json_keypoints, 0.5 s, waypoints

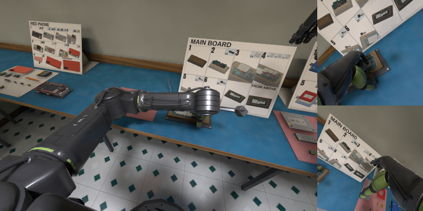R 533 -255 326, 0 0 -100, 100 0 0, 96, tips 15 -12 123, 21 106 124, 4 106 125, -13 107 122, -28 104 102. L 486 -50 15, 1 0 -100, -100 -1 -1, 25, tips 16 -19 106, 17 -73 106, 7 -44 74, -10 -40 66, -22 -39 59. Base. Head 16 44. Camera 100 21 442, 69 20 -70, 27 -96 0
{"right": {"points": [533.1, -254.6, 446.0, 474.9, -254.5, 326.1, 590.9, -254.5, 325.9], "thumb": [14.9, -11.9, 123.1], "index": [21.1, 105.6, 124.2], "middle": [3.9, 106.2, 125.3], "ring": [-12.6, 106.7, 121.6], "little": [-28.2, 104.3, 102.2]}, "left": {"points": [484.5, -49.9, 134.8, 463.7, -50.1, 14.5, 508.4, -49.8, 15.1], "thumb": [16.3, -18.9, 106.0], "index": [16.8, -73.4, 105.9], "middle": [6.6, -43.6, 73.7], "ring": [-10.0, -40.1, 65.8], "little": [-21.8, -39.0, 59.4]}, "base": [0.0, 0.0, 0.000], "head": [0.278, 0.769]}

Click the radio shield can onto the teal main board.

{"right": {"points": [533.6, -255.1, 445.6, 475.4, -255.1, 325.7, 591.4, -255.1, 325.5]}, "left": {"points": [485.1, -50.9, 134.6, 468.1, -50.5, 14.6, 502.5, -50.4, 14.6], "thumb": [16.4, -26.9, 105.0], "index": [17.7, -66.7, 105.1], "middle": [6.6, -43.5, 73.3], "ring": [-10.0, -40.1, 63.8], "little": [-21.5, -39.0, 59.4]}, "base": [0.2, 0.2, 0.000], "head": [0.273, 0.763]}
